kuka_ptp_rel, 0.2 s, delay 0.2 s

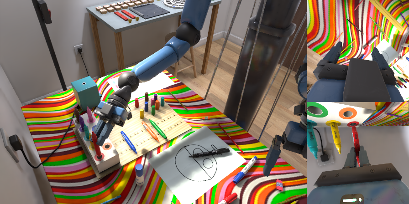R joints 6 9 74 43 -26 -49, 680 -214 143, 88 21 -43, -23 97 0, 14. L joints 7 6 119 -3 -105 7, 507 281 249, 34 9 -94, 26 -97 0, 94. Torso joints 752. Base. Camera 905 205 711, -57 -47 -67, -64 77 0

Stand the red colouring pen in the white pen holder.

R: PTP_REL {A1 0.11, A2 0.34, A3 -1.06, A4 1.19, A5 0.43, A6 -1.33}
R: GRIP(0.5)
